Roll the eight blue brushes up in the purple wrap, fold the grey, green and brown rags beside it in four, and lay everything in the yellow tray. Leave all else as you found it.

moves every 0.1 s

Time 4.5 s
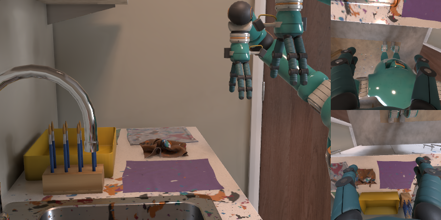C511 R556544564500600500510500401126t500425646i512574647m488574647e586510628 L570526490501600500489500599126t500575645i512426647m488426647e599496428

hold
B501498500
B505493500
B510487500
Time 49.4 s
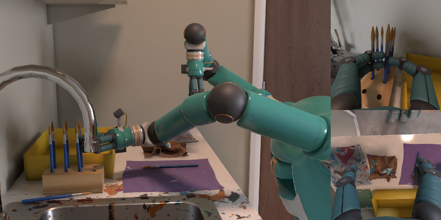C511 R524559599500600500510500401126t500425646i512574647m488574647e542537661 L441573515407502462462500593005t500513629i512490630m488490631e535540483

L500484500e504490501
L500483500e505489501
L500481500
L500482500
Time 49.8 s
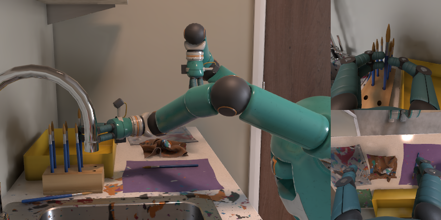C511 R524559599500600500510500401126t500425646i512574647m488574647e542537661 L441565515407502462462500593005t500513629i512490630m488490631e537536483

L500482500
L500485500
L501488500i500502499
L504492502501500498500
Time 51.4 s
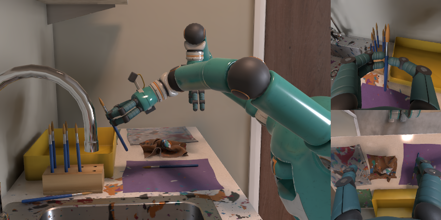C511 R524559599500600500510500401126t500425646i512574647m488574647e542537661 L461560527415547476473501596005t500513629i512491630m488491631e546525475

L517510510504503486500
L517511510504503485500
L517512510505504485500
L517513511505504485500
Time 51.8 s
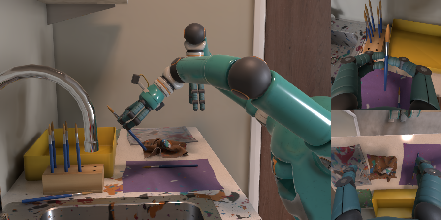C511 R524559599500600500510500401126t500425646i512574647m488574647e542537661 L469565532426566484478499598005t500513629i512491630m488491631e546525474

L517514511505504485500
L517515512505504485500
L517514511505504485500
L517515511505503485500
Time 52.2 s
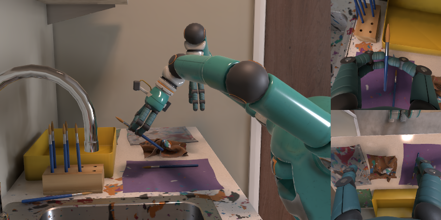C511 R524559599500600500510500401126t500425646i512574647m488574647e542537661 L477572537442582494484496599005t500513629i512491630m488491631e544528474

L516516511504503485500
L515516510504504485500
L515516510505504486500e495507501
L515516510505503486500
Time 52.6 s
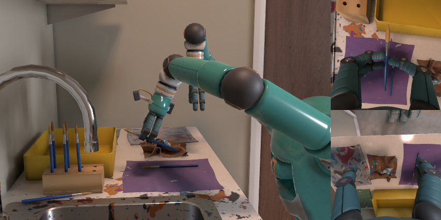C511 R524559599500600500510500401126t500425646i512574647m488574647e542537661 L484579542462592503488492599005t500513629i512491630m488491631e542531475

L515516510504503486500
L514517509504503487500
L513516508504503488500t500498500i500503498
L512515508504503489500
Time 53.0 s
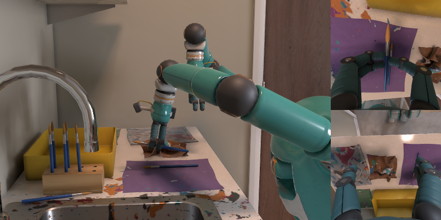C511 R524559599500600500510500401126t500425646i512574647m488574647e542537661 L491586546481598510490488599005t500513629i512491630m488491631e539536476

L511515508503503490500
L510515507503502490500
L509514507503502491500
L508513506503502493500
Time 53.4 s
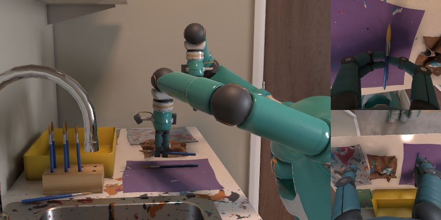C511 R524559599500600500510500401126t500425646i512574647m488574647e542537661 L496593550496599515492484598005t500513630i512491630m488491631e536541477

L507513504502502494500
L504512502501501496500
L501510501
L500510500
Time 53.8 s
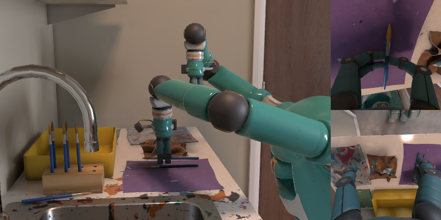C511 R524559599500600500510500401126t500425646i512574647m488574647e542537661 L498598551502598517492483598005t500513630i512491630m488491631e535545477

L500510500t500497498i500501499
L500508500
L500505500
L500503500
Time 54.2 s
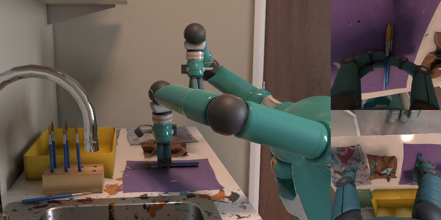C511 R524559599500600500510500401126t500425646i512574647m488574647e542537661 L498601551502598517492483598005t500512630i512491630m488491631e535546477

hold
hold
hold
L500502500500500499500
L499503500t500498499i500501500
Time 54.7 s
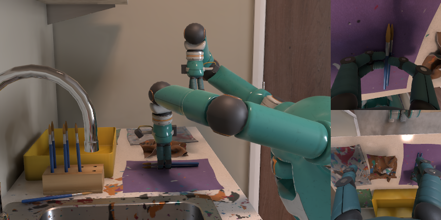C511 R524559599500600500510500401126t500425646i512574647m488574647e542537661 L498602551503598517492483598005t500512630i512491630m488491631e534547477

L500503500500500499500t500499500m500501500
L500501500t500501500i500499500m500499500
Lt500502500i500498500m500498500
Lt500504500i500496500m500496500
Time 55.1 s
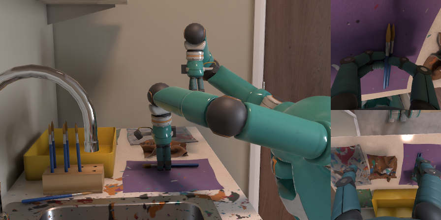C511 R524559599500600500510500401126t500425646i512574647m488574647e542537661 L498602551503598517492483598007t500514630i512490630m488489631e534547477

Lt500505500i500495500m500495500
Li500494500m500494500
hold
hold
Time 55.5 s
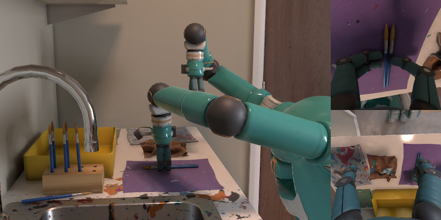C511 R524559599500600500510500401126t500425646i512574647m488574647e542537661 L498602551503598517492483598018t500518630i512484630m488484631e534547477

Li500499501
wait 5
L499496500
L499492499
L499488499
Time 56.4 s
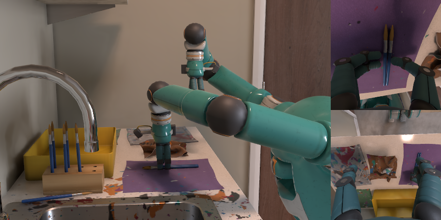C511 R524559599500600500510500401126t500425646i512574647m488574647e542537661 L498601551503598517492483598019t500519630i512483631m488483631e534546477

L498486499e503491502
L498487499
L499490499
hold
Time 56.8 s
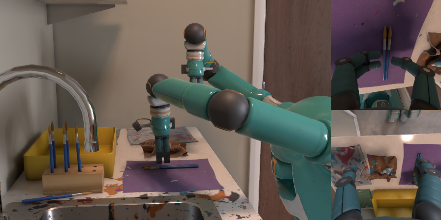C511 R524559599500600500510500401126t500425646i512574647m488574647e542537661 L497595550503598517492483598019t500519630i512483631m488483631e535544478

L500498500
hold
hold
L498498498499499503500
L496496496499499506500
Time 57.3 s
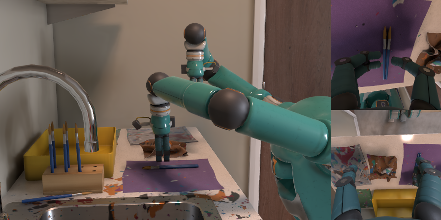C511 R524559599500600500510500401126t500425646i512574647m488574647e542537661 L497594550502599517492483598019t500519630i512483631m488483631e536543477

L495494494498499509500
L494493493498499510500
L493491492498498512500
L493491491497498513500
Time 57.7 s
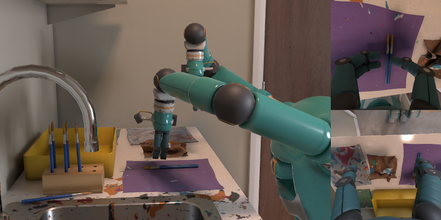C511 R524559599500600500510500401126t500425646i512574647m488574647e542537661 L494591547486598514492485599019t500519630i512483631m488483631e538539474

L492490491497498514500
L491490490497498515500
L490490489497498515500
L490489489496498516500
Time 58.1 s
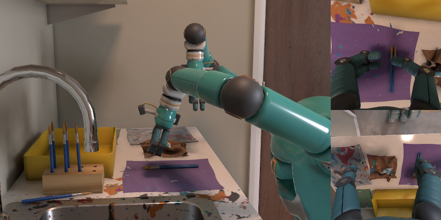C511 R524559599500600500510500401126t500425646i512574647m488574647e542537661 L489587542465593508492488599019t500519630i512483631m488483631e542535470

L490490489496498516500
L490490489496498516500e509489494
L489490489497497516500
L489490489497498516500
